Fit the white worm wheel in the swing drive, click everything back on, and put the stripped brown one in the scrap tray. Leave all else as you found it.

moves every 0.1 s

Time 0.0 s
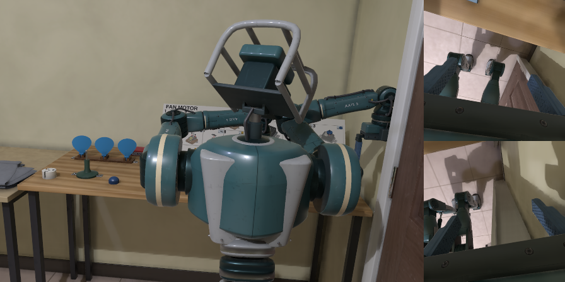C515 R634589530499600501600501498110e563556537 L544614557499600500600500498110e471568545

R500500500500500500460
R500500500500502500460 L497500500
R500500500500506500460 L493499500
R500500500500508500460 L486497500
R500500500500509500460 L478496500
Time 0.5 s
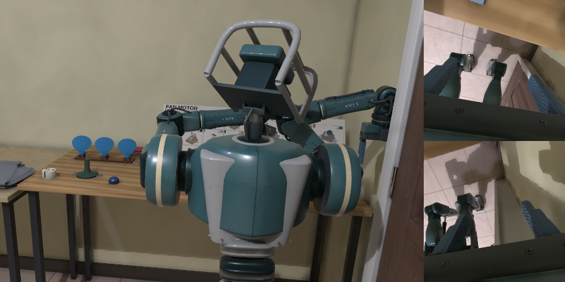C515 R634589530499600501599501489078e563557537 L539613557500600500600500498110e467568545

R500500500500509500461 L473495500
R500500500500508500500 L472495500
R500500500500509500500 L477496500
R500500500500511500500 L484497500
R500500500500513500500 L492499500
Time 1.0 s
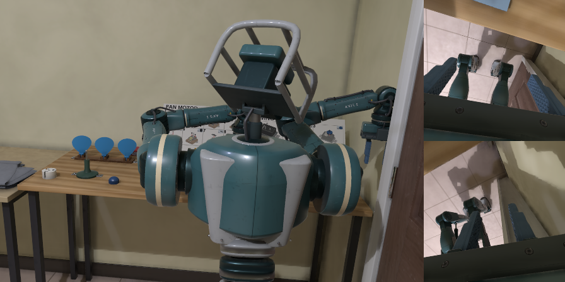C515 R634589530499600500595501470043e564559538 L527611557500600500600500498110e455568544

R500500500500516500500
R500500500500517500500
R500500500500517500500
R500500500500517500500
R500500500500517500500
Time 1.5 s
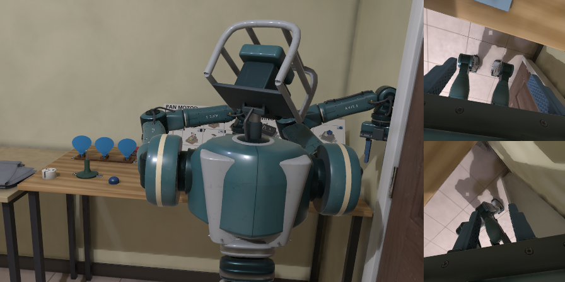C515 R634589530499600500581501441043e565561539 L527611557500600500600500498110e454568544

R500500500500517500500e499500500
R500500500500517500500e496492497
R500500500500517500500
R500500500500517500500
R500500500500517500500
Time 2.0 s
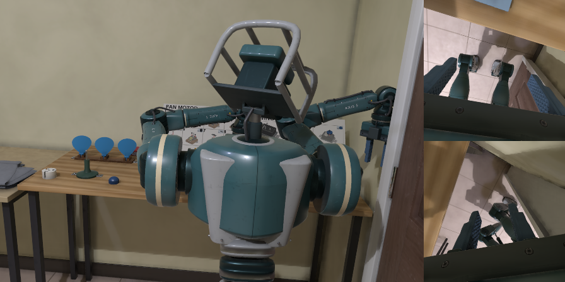C515 R634589530499600500557501418043e565561539 L527611557499600500600501498110e454568544

R500500500500517500500
R500500500500517500500e500503501
R500500500500517500500e498497499
R500500500500517500500e495492497
R500500500500517499500
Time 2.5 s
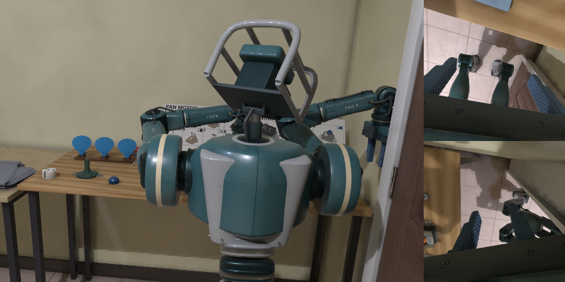C515 R634589530500600500526500404043e564560539 L527611557500600500600500498110e454568544

R500500500500517500500
R500500500500517500500
R500500500500517500500
R500500500500516500500
R500500500500515500500e499497499
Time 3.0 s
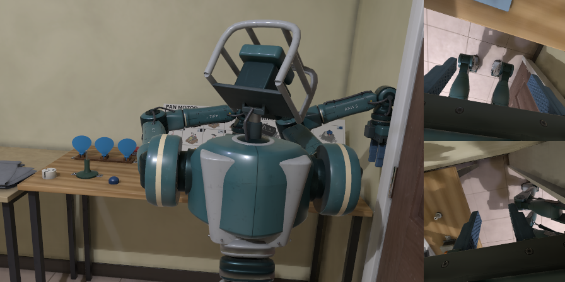C515 R634589530500600500494500400043e565563540 L527611557499600500600500498110e454568544

R500500500500514500500e495489496
R500500500501511500500
R500500500500509500500
R500500500500509500500
R500500500500509500500
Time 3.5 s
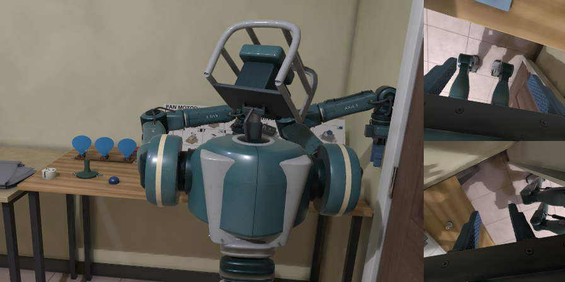C515 R634589530500600500474500404043e564561539 L527611557499600500600501498110e454568544

R500500500500508500500
R500500500500508500500
R500500500500506500500
R500500500500503500500
hold
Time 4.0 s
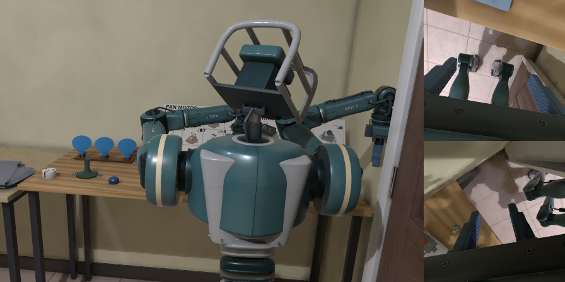C515 R634589530500600500464500407043e565562539 L527611557499600500600500498110e454568544

hold
hold
B503503502
B507507505
B511511508
L499500501 B516516510
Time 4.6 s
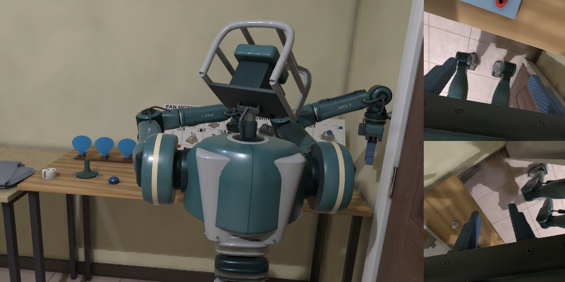C515 R629589536499600500465500406043e561562543 L522611560499600500600501500110e450568545

R500500500 B520520513
B524524516
B527527518
B529530519
B532533521
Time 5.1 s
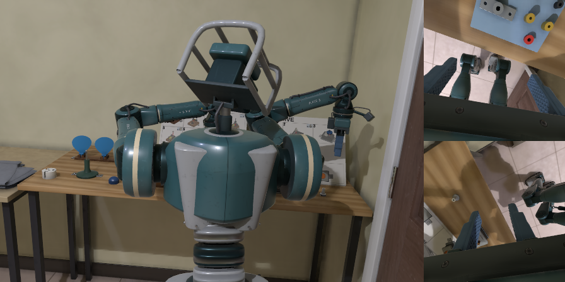C515 R608589557499600500472500404043e542562558 L500611575499600500600501507110e431568554

B534535523
B535536524
B536537524
B536537524
B535537524
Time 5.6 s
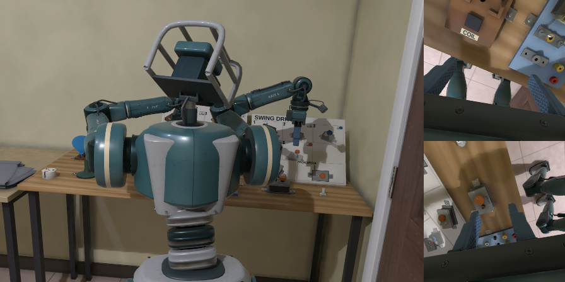C515 R578589584500600500481500402043e512562579 L468611592500600499599500516110e402568565

B535536524
B534535523
B532533522
B530531520
B527527518
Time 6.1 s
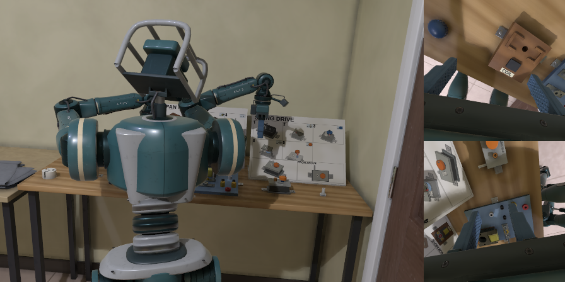C515 R548589606500600500489500401043e482562596 L438611605500600499597500524110e373568572

B523523516
B520520514
B517517511
B512512507
B507508505
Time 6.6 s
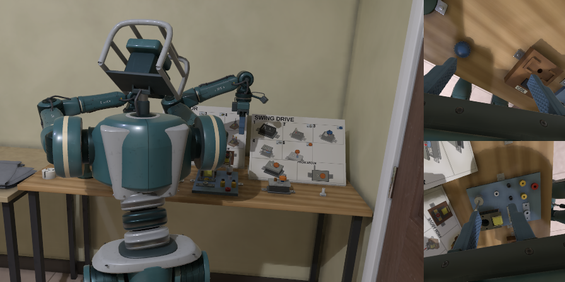C515 R532589617500600500494500400043e464562604 L422611610500600499596500528110e358568575

B503503502
hold
hold
hold
hold
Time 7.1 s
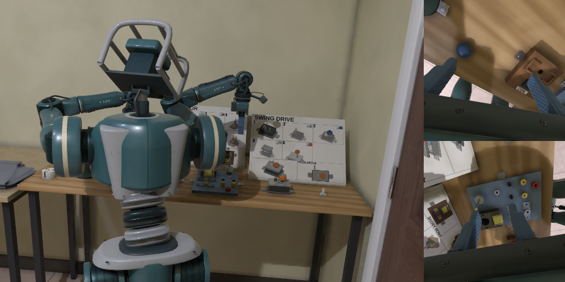C515 R531589617500600500494500400043e463562605 L422611610500600499596500529110e357568575

hold
hold
R504502498
R510505495e504492500
R518510491e508487501
R526514486e516493507
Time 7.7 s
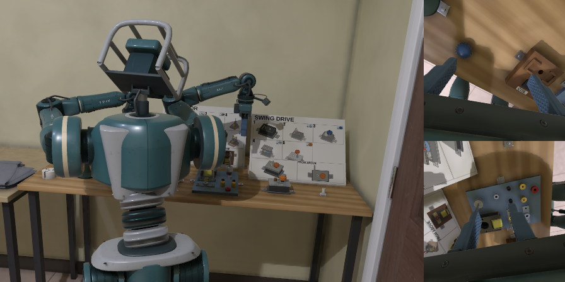C515 R536591615499600500494500400043e465559605 L422611610500600499596500529110e357568575

R535518482e526498513
R542522479e533499515
R545523477
R545524477
R545524477
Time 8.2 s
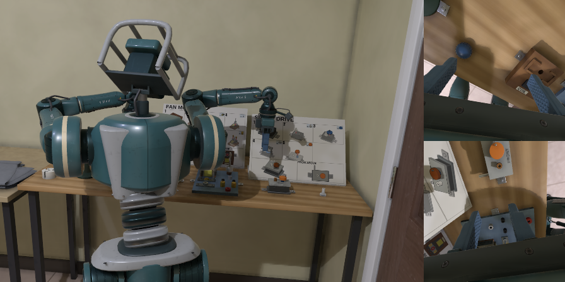C515 R558603603499600500494500400043e485558613 L422611610500600499596500529110e357568575

R542524478
R532526484
R520527490
R509521496
R503513499
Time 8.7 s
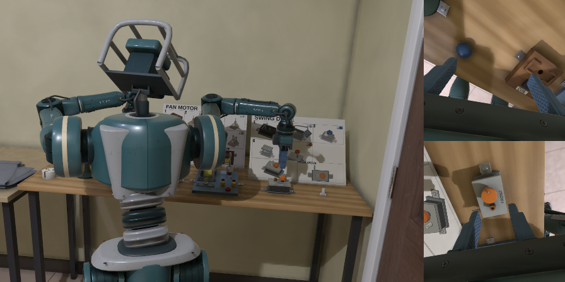C515 R573617596499600500494500400043e501562616 L422611610500600499596500529110e357568575

R501506499
R500502500
hold
hold
R502505501
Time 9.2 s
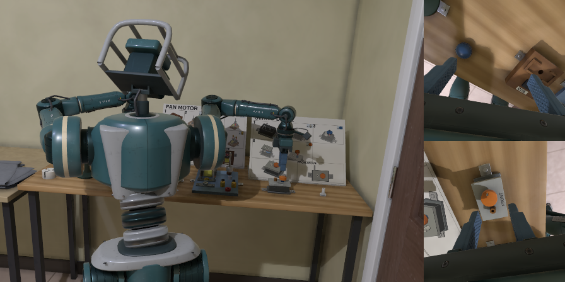C515 R573618595500600500494500400043e501563616 L422611610500600499596500529110e357568575

R504511503500501500500
R505519505
R505523505
R504521503
R502514501
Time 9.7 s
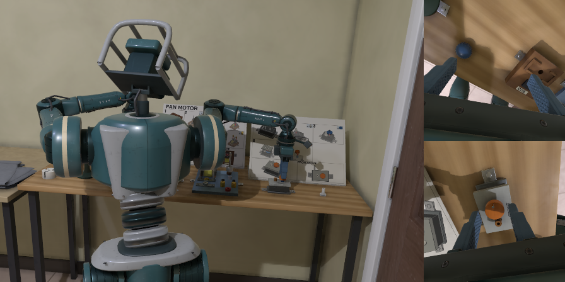C515 R576628597500600500493500400043e504568617 L422611610500600499596500529110e357568575

R500507500
hold
hold
R500500500500500501460
R500500500500500501460
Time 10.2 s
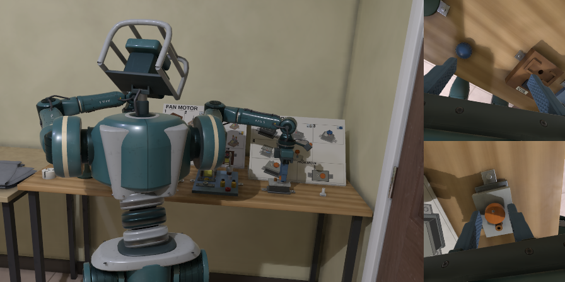C515 R576630597499600500493500400036e504569617 L422611610500600499596500529110e357568575

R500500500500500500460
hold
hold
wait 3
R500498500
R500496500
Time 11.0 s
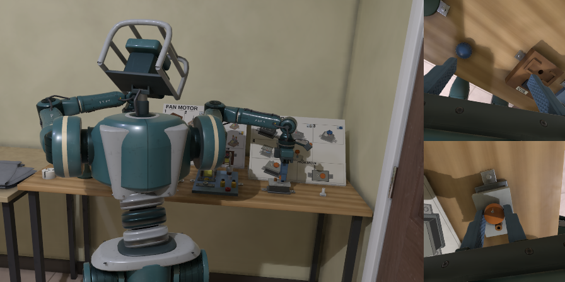C515 R576629597499600500493500400029e504569617 L422611610500600499596501529110e357568575

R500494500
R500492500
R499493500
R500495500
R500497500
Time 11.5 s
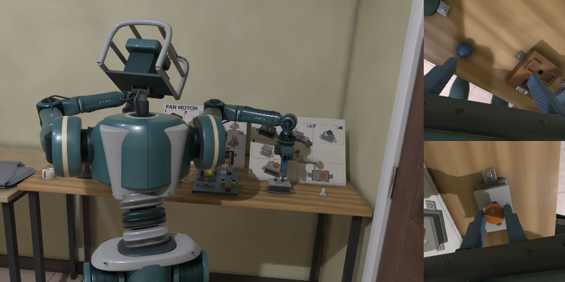C515 R576626597499600500493500400029e504567617 L422611610500600499596501529110e357568575

hold
hold
R505500501
R511500502
R520501504
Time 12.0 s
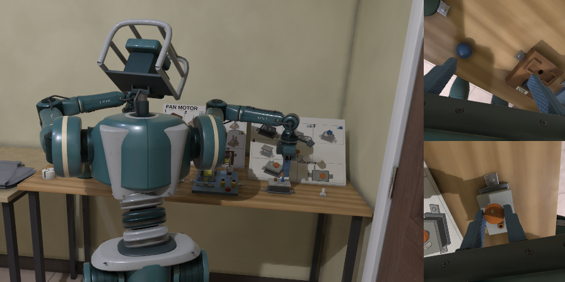C515 R579626598499600500493500400029e506567617 L422611610500600499596500529110e357568575

R529504505
R535513506
R539521507e535509495
R540524508e538509492
R537523508
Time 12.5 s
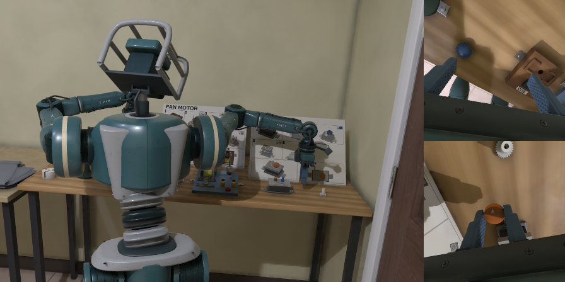C515 R599635602498600500493500400029e525571614 L422611610500600499596500529110e357568575

R528521506
R518518504
R509514502
R502509500
R500505500
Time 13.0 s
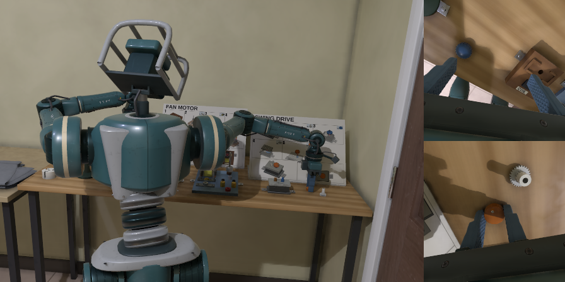C515 R606643603499600500493500400029e533576611 L422611610500600499596500529110e357568575

hold
hold
R500501500500501500514
hold
hold
hold
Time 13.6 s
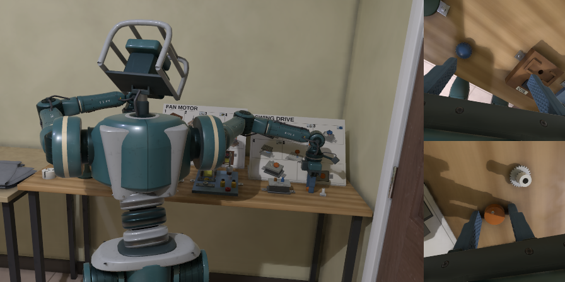C515 R606643603499600500492500400043e533577611 L422611610500600499596501529110e357568575

hold
hold
R500495500
R499489500500500500528
R492482499
R483477497
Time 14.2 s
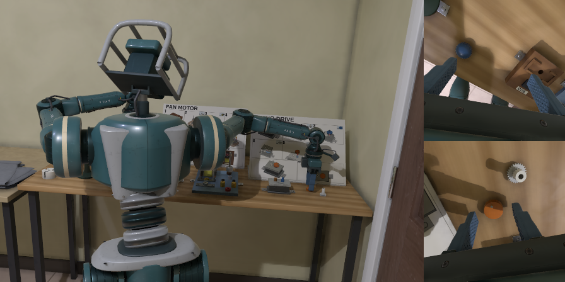C515 R605639603499600500492500400058e531575612 L422611610500600499596501529110e357568575

R471476495
R461479494
R457482493e459487508
R455483492e459486505
R460488493
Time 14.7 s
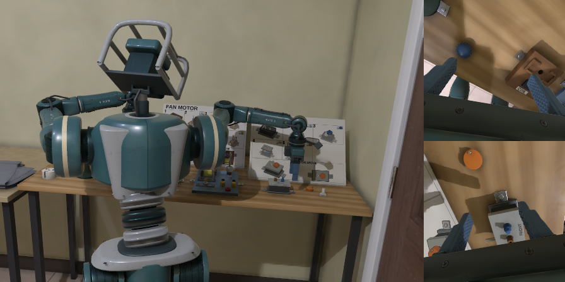C515 R584627599500600501492501400071e512567616 L422611610500600499596501529110e357568575

R466495494
R476499496
R485500497
R494500499
hold
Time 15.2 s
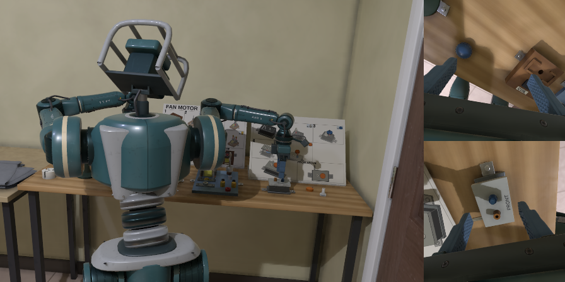C515 R573626598499600501492501400071e501567617 L422611610500600499596501529110e357568575

R500500500
hold
hold
R500504500
R500509500
R500515500
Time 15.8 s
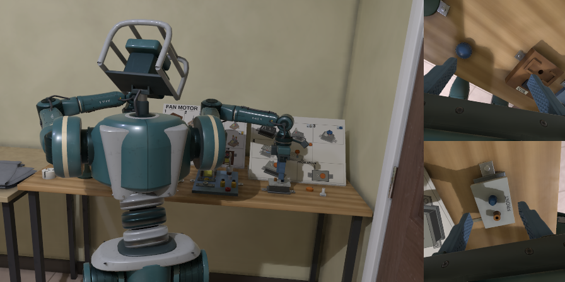C515 R573628598499600500492500400071e501568617 L422611610500600499596500529110e357568575

R500519499
R500516499500499500500
R500511500
hold
hold
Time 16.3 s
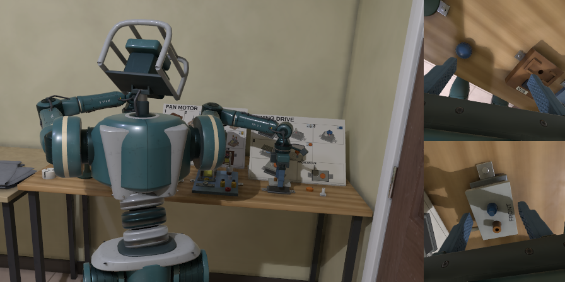C515 R573635597499600500493500400071e501571617 L422611610500600499596500529110e357568575

R500500500500500500460
R500500500500500500460
R500500500500500500460
R500500500500500500460
R500500500500500500490
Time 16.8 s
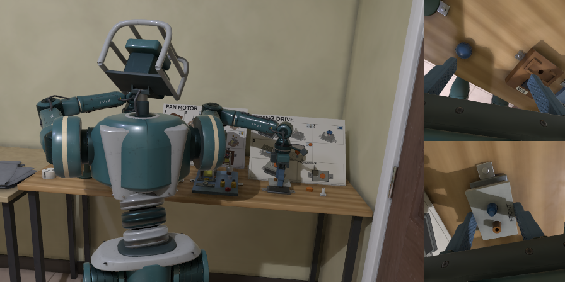C515 R573635597499600500493500400057e501571617 L422611610500600499596500529110e357568575

R500500500500500500490
R500500500500500500490
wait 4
R500498500
R500495500
R500492500
R500490500
R500489500
R500485500
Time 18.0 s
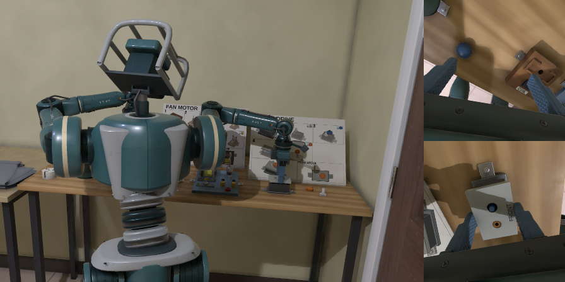C515 R573631597499600500493500400057e501569617 L422611610500600499596501529110e357568575

R500487500
R500491500
R500496500
hold
hold
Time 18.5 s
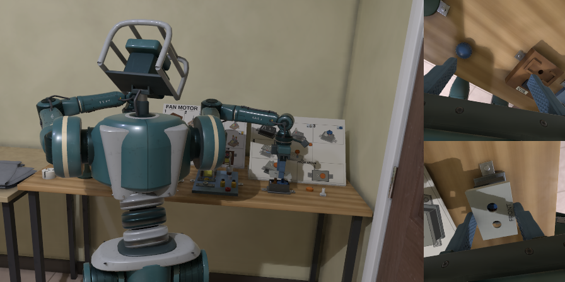C515 R573626597499600500493500400057e501567617 L422611610500600499596501529110e357568575

R504499497
R509498494
R518498489
R527499483
R536502477
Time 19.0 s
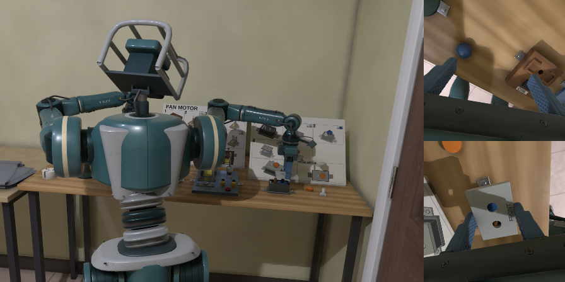C515 R580626592499600500493500400057e510567616 L422611610500600499596500529110e357568575

R539507475
R534519479
R524530485
R512532492e517511496
R503529498e506508499
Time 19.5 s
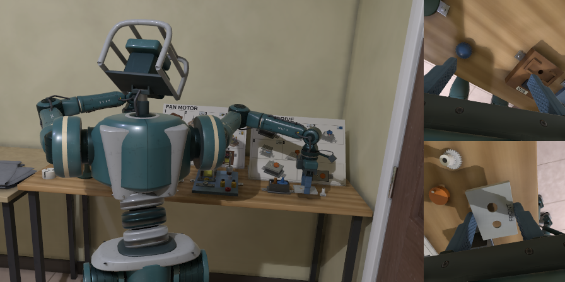C515 R596637583498600500493500400057e529571613 L422611610500600499596500529110e357568575

R500520500
R500511500
R500505500
hold
hold
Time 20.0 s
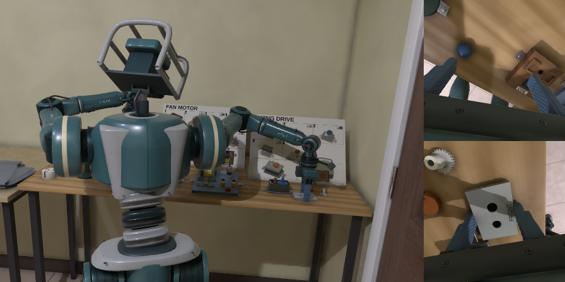C515 R596643583499600500493500400057e529573613 L422611610500600499596500529110e357568575

R499500500500500500514
hold
hold
hold
hold
hold
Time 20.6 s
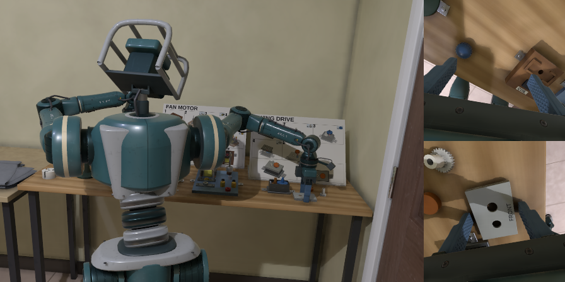C515 R595643583499600500493500400071e529573613 L422611610500600499596500529110e357568575

R500495500
R499489501500500500460
R492481506500500500460
R484475512500500500460
R476473518500500500462
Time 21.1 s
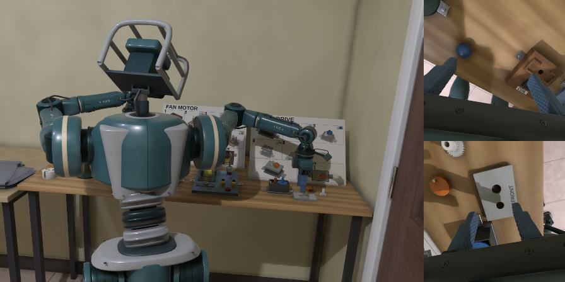C515 R591634586499600501493501400049e524570614 L422611610500600499596501529110e357568575

R470474522
R469480522
R473487520
R480494515
R488498509
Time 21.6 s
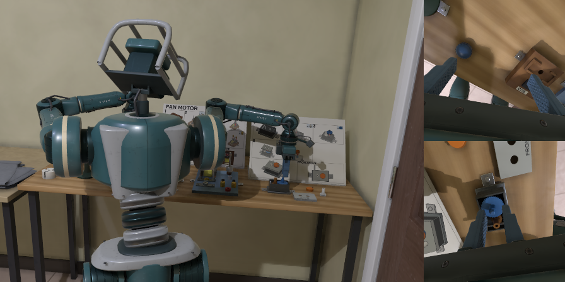C515 R577626597499600500493500400025e506566617 L422611610500600499596501529110e357568575

R494500504
hold
R500500500
hold
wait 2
R501503500
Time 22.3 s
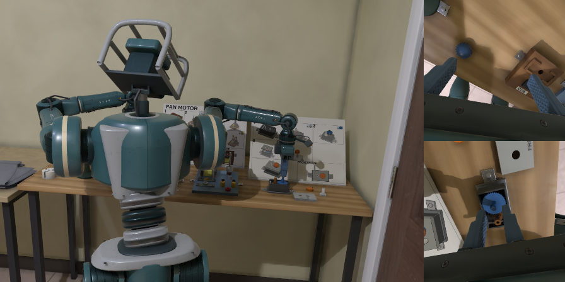C515 R576626597499600500493500400025e504566617 L422611610500600499596500529110e357568575

R501507500
R500512500
R499515500
R500513500
R500509500
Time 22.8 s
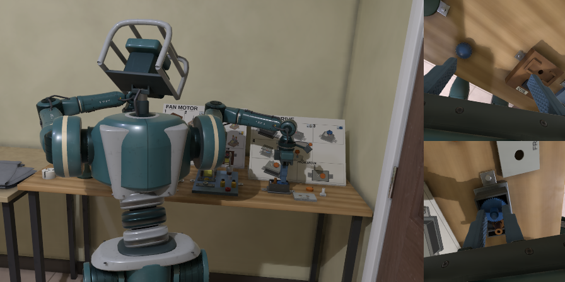C515 R576632597499600500493500400025e505569617 L422611610500600499596500529110e357568575

R500504500
hold
R500500500500500500475
hold
hold
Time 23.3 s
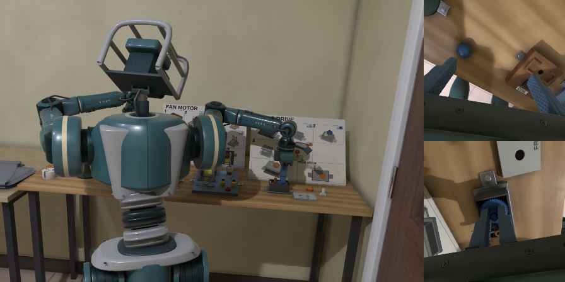C515 R576633597499600500493500400012e505570617 L422611610500600499596500529110e357568575

hold
hold
hold
R500495500
R500489500
R498482495e499488498
